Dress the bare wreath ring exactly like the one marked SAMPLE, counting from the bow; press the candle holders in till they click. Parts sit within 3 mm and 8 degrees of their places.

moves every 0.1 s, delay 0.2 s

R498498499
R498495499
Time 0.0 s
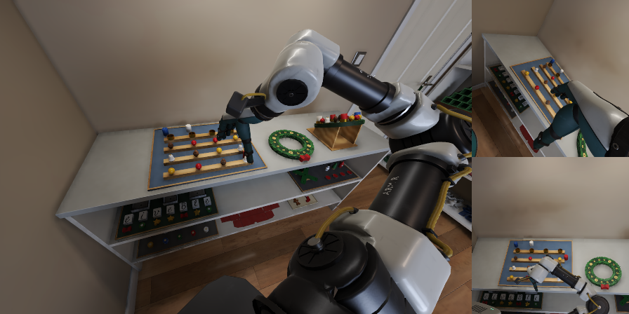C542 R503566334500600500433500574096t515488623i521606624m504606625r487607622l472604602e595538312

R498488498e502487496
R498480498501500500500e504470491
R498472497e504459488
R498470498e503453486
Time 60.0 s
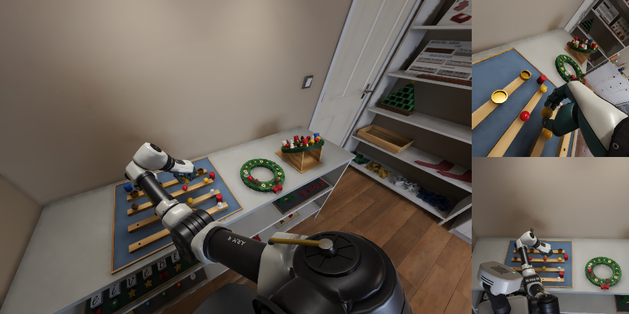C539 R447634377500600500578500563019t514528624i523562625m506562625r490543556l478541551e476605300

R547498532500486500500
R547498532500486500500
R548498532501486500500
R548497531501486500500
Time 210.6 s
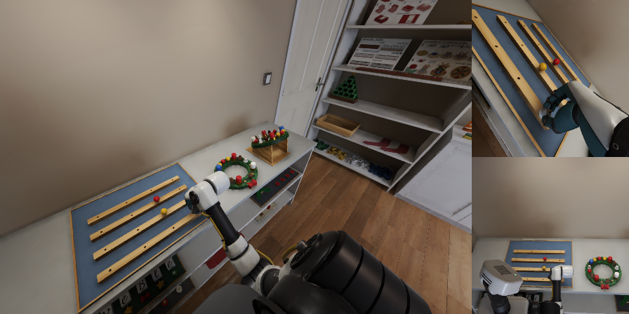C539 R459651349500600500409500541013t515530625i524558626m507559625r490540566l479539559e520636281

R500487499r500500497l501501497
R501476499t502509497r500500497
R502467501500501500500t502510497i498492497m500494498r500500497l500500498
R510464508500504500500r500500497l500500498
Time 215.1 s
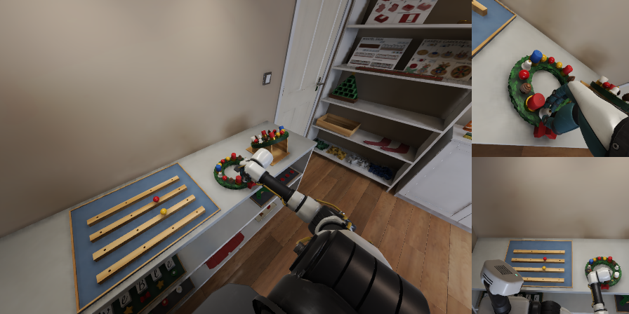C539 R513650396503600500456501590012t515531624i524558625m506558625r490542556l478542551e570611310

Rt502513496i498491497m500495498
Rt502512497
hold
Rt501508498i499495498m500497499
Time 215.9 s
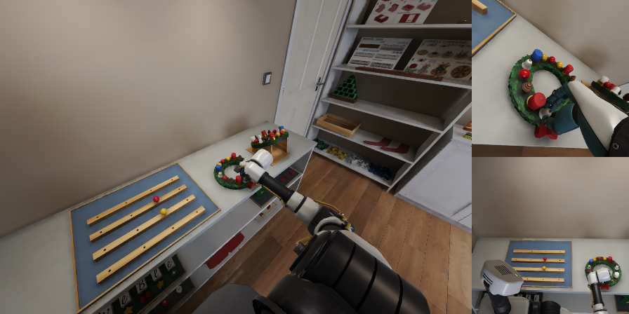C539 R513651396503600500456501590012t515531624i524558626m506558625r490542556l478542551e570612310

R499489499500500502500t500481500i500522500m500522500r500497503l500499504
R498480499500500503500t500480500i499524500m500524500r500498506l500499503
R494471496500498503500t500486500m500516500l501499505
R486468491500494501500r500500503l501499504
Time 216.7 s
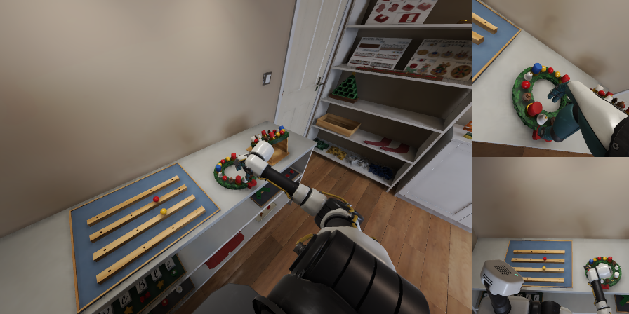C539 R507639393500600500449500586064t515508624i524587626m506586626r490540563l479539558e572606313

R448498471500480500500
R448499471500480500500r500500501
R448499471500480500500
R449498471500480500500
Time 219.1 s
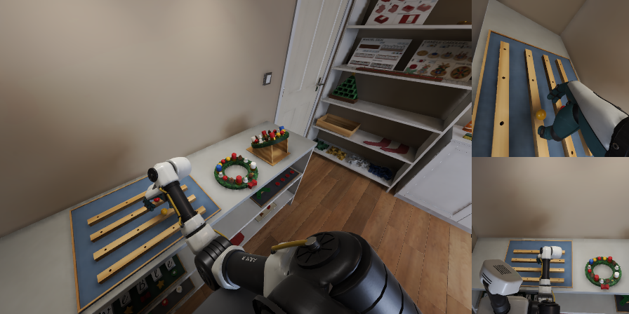C539 R425645346500600500400500490054t515512625i524582626m506581626r490540566l479539560e489622290

R500509499t500510500i500487500m500487500
R500504499t500510500i500487500m500492500
Rt500510500i500493500m500494500
Rt500500499i500498499m500498499
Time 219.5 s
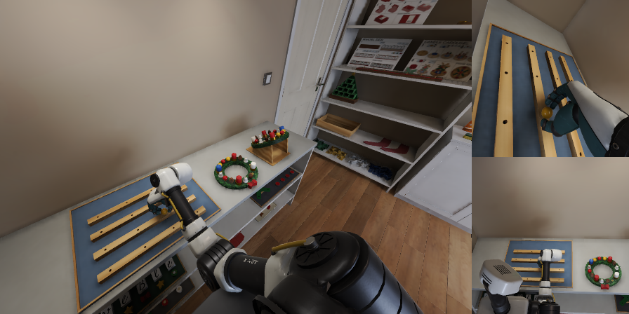C539 R425651346500600500400500490025t515525625i524566626m506565626r490540566l479539560e491624289

Rt501506497i499497498m500494497r500501499l500500499
Rt501513496i499494498m500492496r500500497l501500497
R500499499t502517495i499493498m500491496
R500495499r500500497l501501497
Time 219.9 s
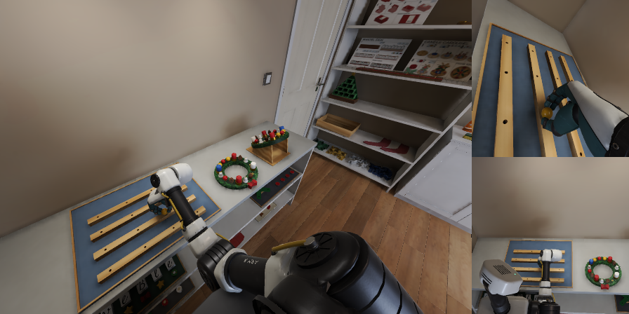C539 R425651346500600500400500490021t515527624i523562625m506563625r490540565l479539559e491624289

R500487498t501516496i499493498m499491497r500500497l501500498
R501476499l500500498
R502466501r500500497l500500498
R512463507
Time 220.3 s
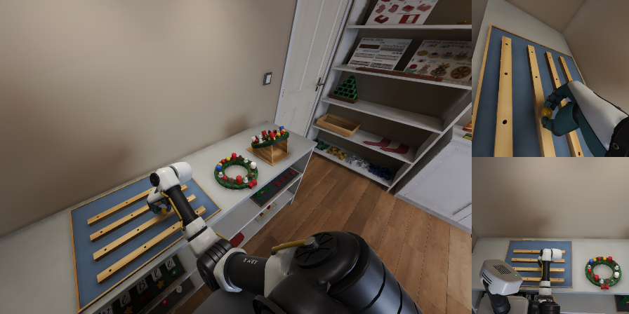C539 R425648346500600500400500490019t515528624i524562625m506563625r490540561l479540555e491623289

R526466515500502500500r500501497l500501498
R540476524500503500500
R547488529500503500500
R549496530500503500500r499501499l500501498
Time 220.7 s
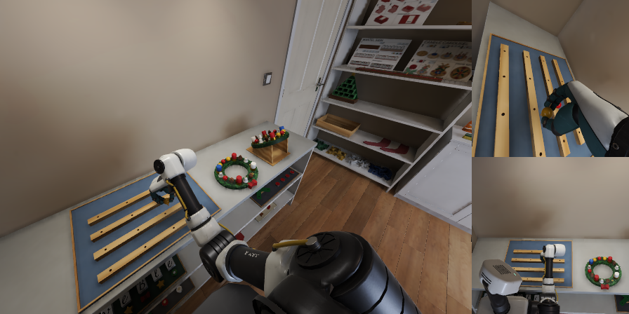C539 R432635351500600500400500492019t515528624i524562625m506562625r490540558l479540553e492622294

R549498530500504500500
R549498530500504500500
R549499530500504500500t500516495m500491496r500502499
R550499530500504500500
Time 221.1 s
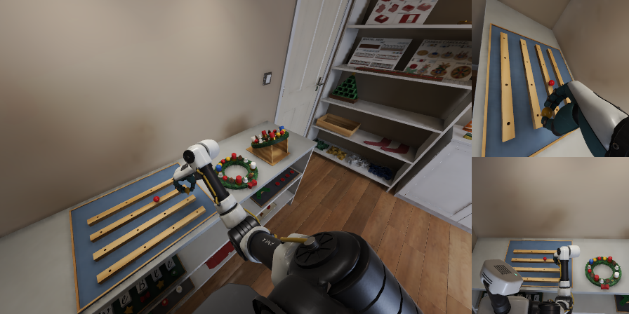C539 R451634363500600500400500497019t515528624i524561625m506562625r490541557l478541551e510623307

R550498530500504500500
R550498531500504500500
R550498531500504500500
R549498530500503500500
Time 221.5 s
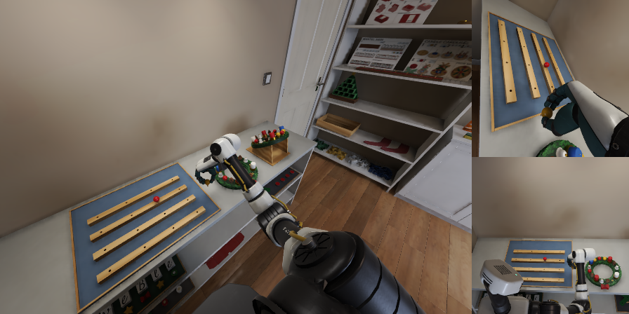C539 R470634376500600500400500502019t515528624i524561625m506562625r490543556l478541551e533618317

R550498530500503500500
R550498531500504500500
R549498531500504500500
R550498531501504500500
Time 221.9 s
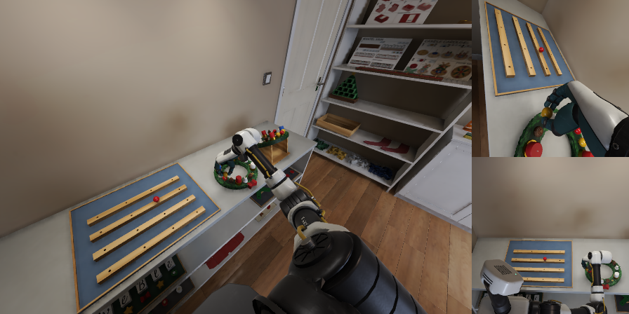C539 R490634389500600500400500507019t515528624i524561625m506562625r490543556l478541551e551609323

R550498530501504500500
R549499529501504500500
R547502529500503500500
R539509524500503500500
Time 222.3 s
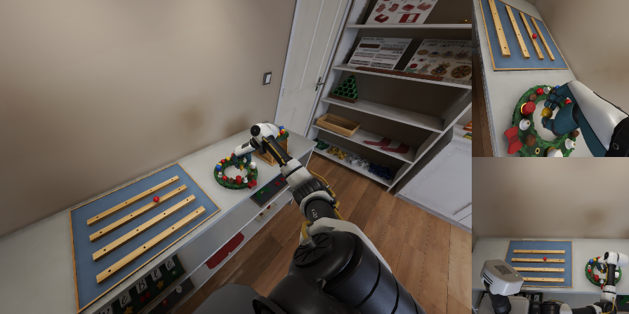C539 R510634402500600500401500512019t515528624i524561625m506562625r490543556l478541551e560599327

R525518515
R513522506
R504519501
R501512499
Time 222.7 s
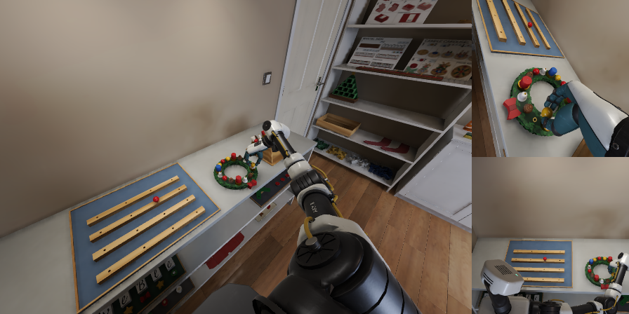C539 R523639411499600500401499516019t515528624i524561625m506562625r490543556l478541551e558594331

R499506498
R500501498
hold
hold
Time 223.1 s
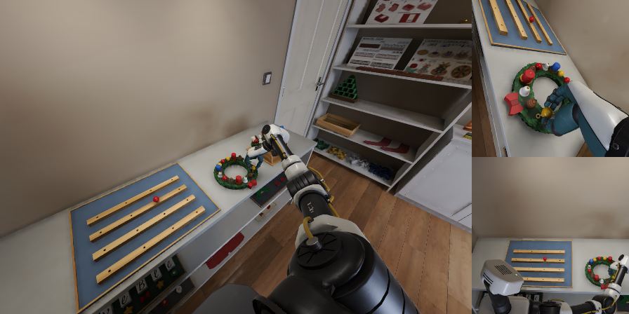C539 R524645411500600500401500515019t515528624i524561625m506562625r490543556l478541551e555595331

R500498498
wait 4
R500497497
hold
hold
hold
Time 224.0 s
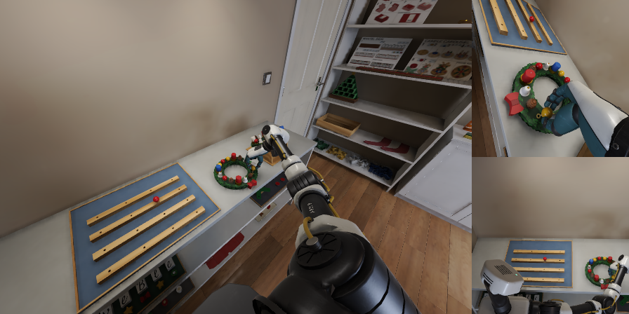C539 R524645411500600500401500515019t515528624i524561625m506562625r490543556l478541551e555595331

hold
R500500497
R500502497
R500504497
R499503497
R500502497
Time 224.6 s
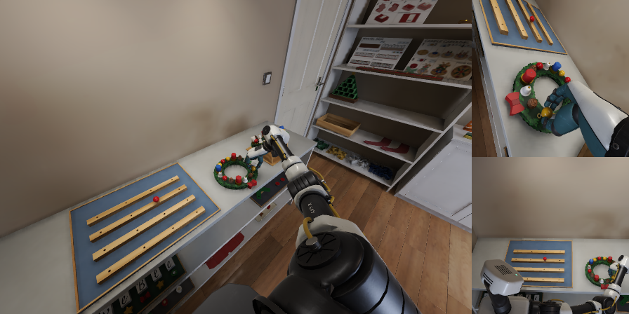C539 R524645411500600500401500515019t515528624i524561625m506562625r490543556l478541551e556595331

R500501498
R500501498
R499500498
R500502498
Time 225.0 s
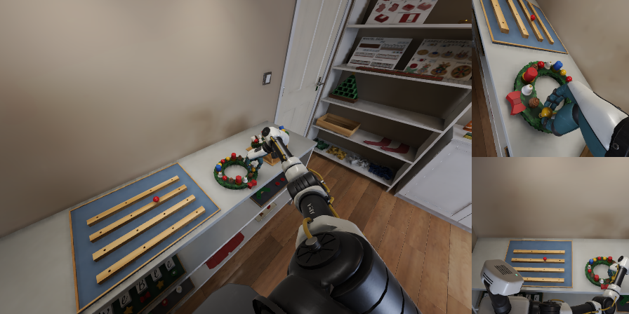C539 R524647411500600500401500515019t515528624i524561625m506562625r490543556l478541551e555596330

R500503498
R500504498
R499504498
R499504497
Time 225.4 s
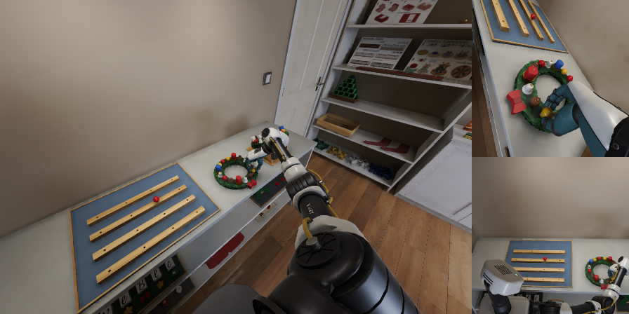C539 R524649411500600500401500516019t515528624i524561625m506562625r490543556l478541551e554596330

R499503498
R500501498
hold
hold
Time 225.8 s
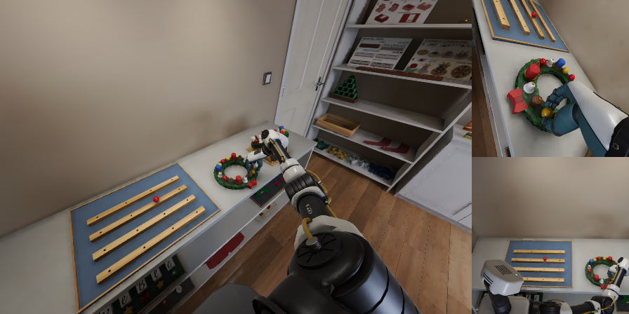C539 R524651411500600500401500515019t515528624i524561625m506562625r490543556l478541551e553597330

Rt500509498i499496499m500495498
R500498498t500501500i500499500m500499500
R500497498t500498500i500502500m500502500
R500496498t500496500i500504500m500504500
R500491498t500492500i500511500m500511500r500499502l500499501
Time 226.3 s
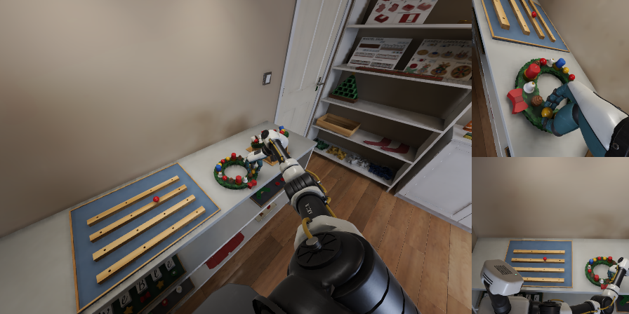C539 R524651411500600500401500515020t515527624i524562625m506563625r490543556l478541551e553597331

R499483497t500480500i500522500m500522500r500498504l500499503
R496473496500501500500t500484500i500520500r500499503l501498506
R490468493r500499506
R475471488500502500500i500504500l500500503
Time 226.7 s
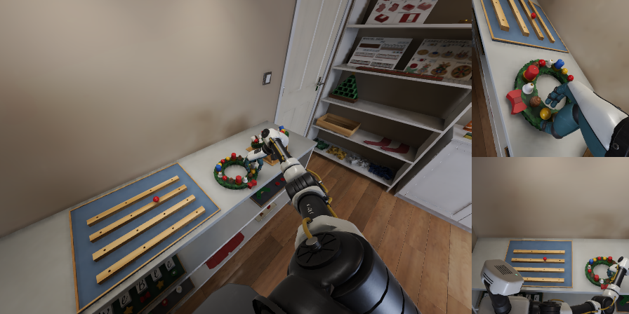C539 R524649411500600500401500516042t515517624i524574626m506575626r490542558l478540552e555596330

R459480481500504500500r500499505l500500503
R450490477500505500500r500500502l500500502
R447496476500505500500r500500502
R446498476500504501500l501500501
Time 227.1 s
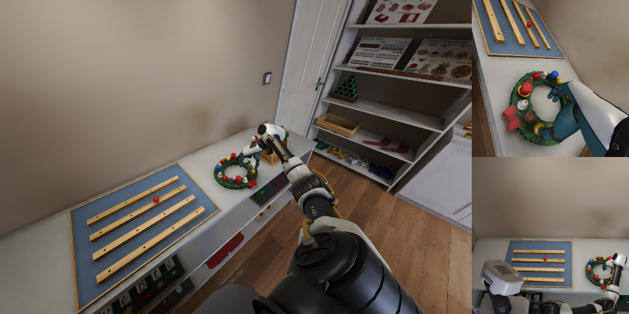C539 R515639407500600500402500519065t515507624i524586626m506587626r490541564l478539557e559598328

R446498476500504501500
R446498476500504500500
R445498476500505500500
R446498476500505500500
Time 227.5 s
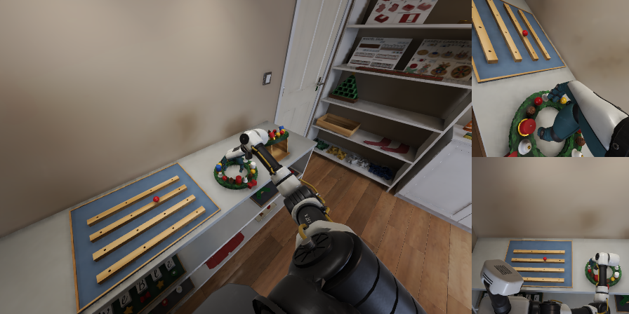C539 R494638397500600500403500525065t515507624i524586626m506587626r490541566l479539559e552607324

R446498476500505500500
R446498476500505500500
R447498476500504500500
R447498476501504500500
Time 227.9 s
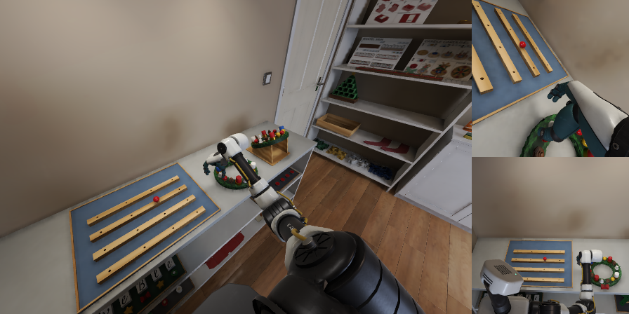C539 R473638388500600500405500531065t515507624i524586626m506587626r490541566l479539559e534617319

R446498476501504500500
R446499476500505500500
R446499476500505500500
R446498476501505500500
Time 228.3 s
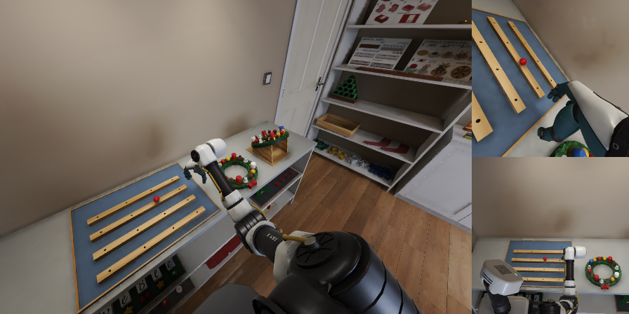C539 R452638379500600500407500537065t515507624i524586626m506587626r490541566l479539559e512621310

R447498476501504500500
R448498477500504500500
R451500478500504500500
R458503481501504500500
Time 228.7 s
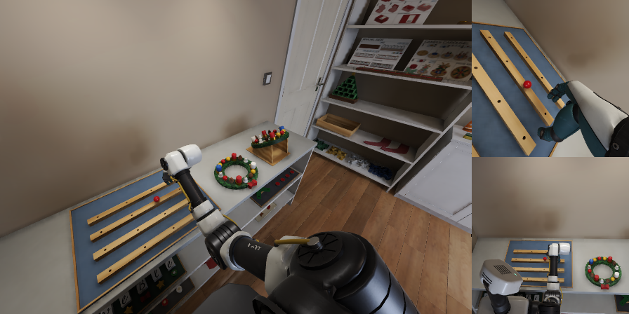C539 R431638370500600500410500543065t515507624i524586626m506587626r490541566l479539559e492619299

R467507484501503500500
R479509490
R489510494500501500500
R496507498
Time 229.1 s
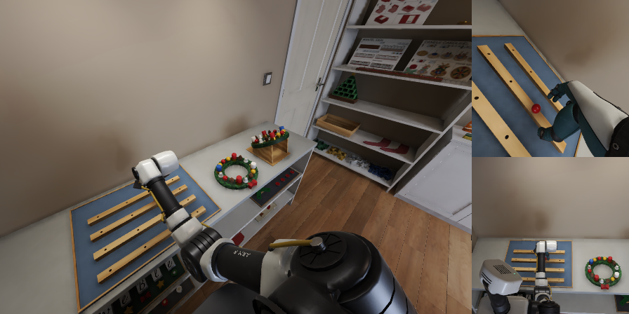C539 R414640363500600500412500548065t515507624i524586626m506587626r490541566l479539559e481615292

hold
R500500499
hold
hold
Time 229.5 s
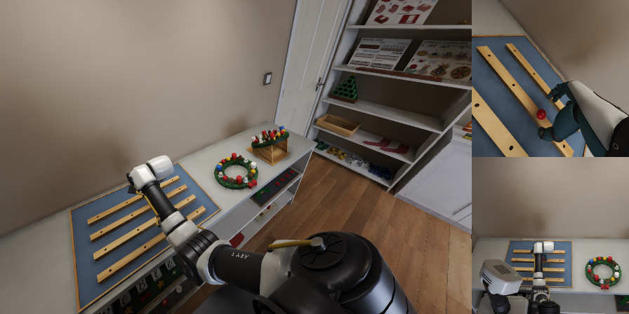C539 R411643361500600500413500549065t515507624i524586626m506587626r490541566l479539559e479614291

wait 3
R501498499
hold
R501499499
R500499499
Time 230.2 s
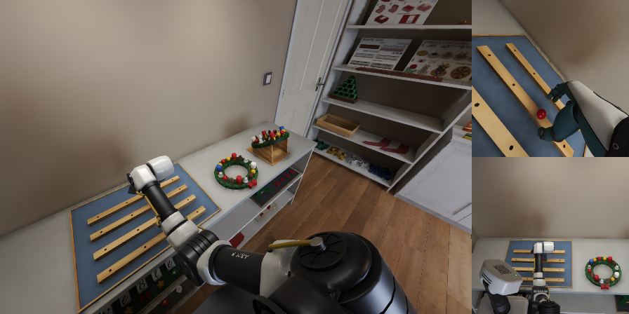C539 R411643361500600500413500549065t515507624i524586626m506587626r490541566l479539559e479614291

hold
hold
R499506499t500507500i500495500m500494500
R498514500t500513500i500489500m500488500
R499518500t500512500i500489500m500488500
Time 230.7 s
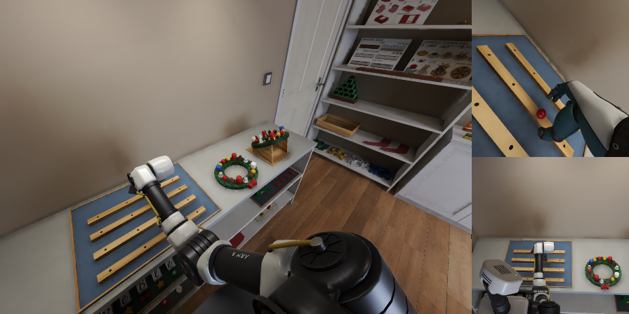C539 R411643362500600500413500549065t515507624i524586626m506587626r490541566l479539559e479614291

R499514500t500511500i500488500m500487500
R500509499t500509500i500487500m500487500
R500504498t500509500i500487500m500488500
R500501498t500510500i500494500m500494500
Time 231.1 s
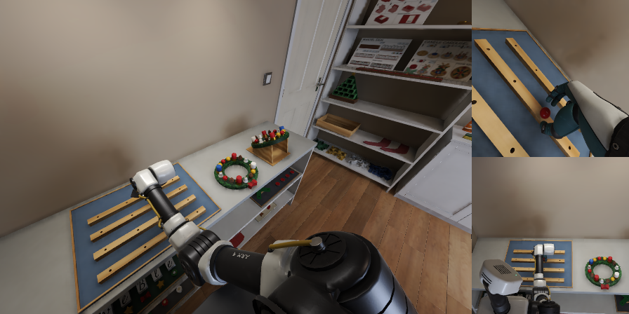C539 R410650362500600500413500549038t515520624i524574626m506573626r490541566l479539559e480615291

Rt500500499i500498499m500498499
Rt501505498i499496498m500496498r500500499l500500499
Rt502511496i499492497m500493496r500500497l500500497
Rt502516496i499492498m500492497
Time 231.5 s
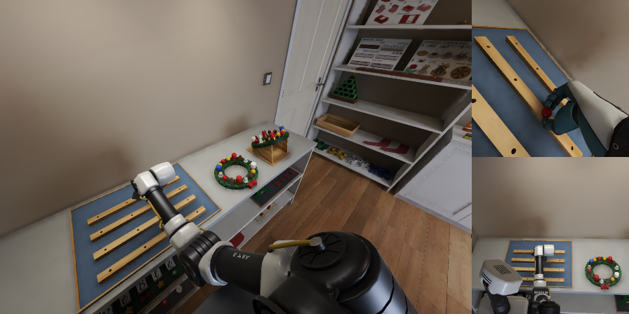C539 R410651362500600500413500549022t515527625i524564626m506564626r490541566l479539559e481615291

R500494498r500500497l501500497
R500487498r500500497l501501498
R501477499t501515496i498492498m499492497l501501498
R502467500500501500500r500500497l500500498
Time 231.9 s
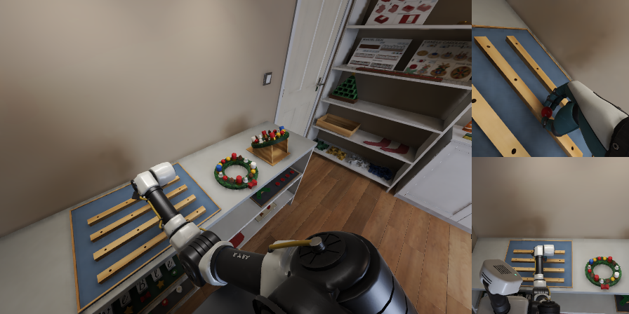C539 R410651362500600500413500549020t515528624i524563625m507562625r490540563l479539556e481615290

R510464505500505500500
R524466513500510500500m500493497r500501497l500500498
R537474521500515500500
R544486525500518500500
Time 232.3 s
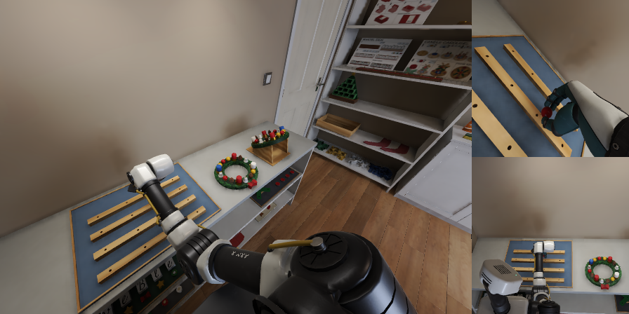C539 R412640362500600500414500551019t515528624i523562625m506562625r490540559l479540554e479614291

R546495526500520500500r499501498l500501499
R547498527500520499500
R546498526500520499500
R547498526500520500500r500501499l500501499
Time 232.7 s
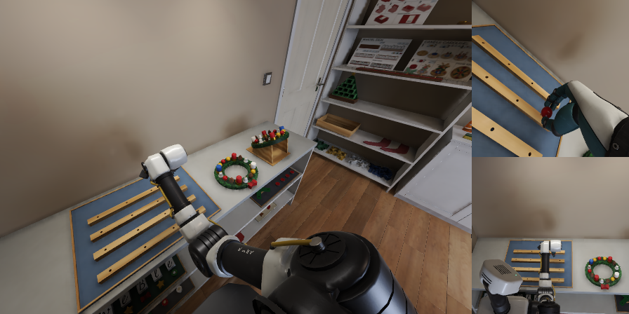C539 R428634372499600500428500569019t515528624i523562625m506562625r490542557l479540552e486617296

R547499526500520500500
R547498527501520500500
R547499527500520499500
R547498527500520499500
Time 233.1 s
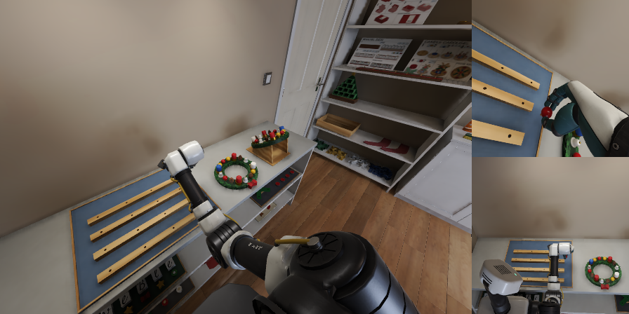C539 R446634384499600500450500586019t515528624i523562625m506562625r490543556l478542551e497620302

R547498527500520499500
R547498526501519500500
R547498526501519500500
R547498526500520500500
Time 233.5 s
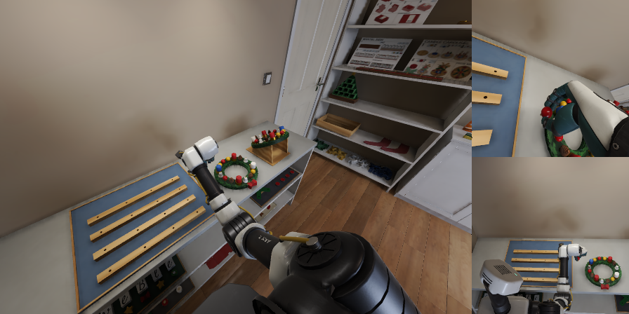C539 R465634395500600500475500597019t515528624i523562625m506562625r490543556l478542551e507620309

R547498526500520499500
R547497527500520499500
R546497526500520500500
R546498526501520500500
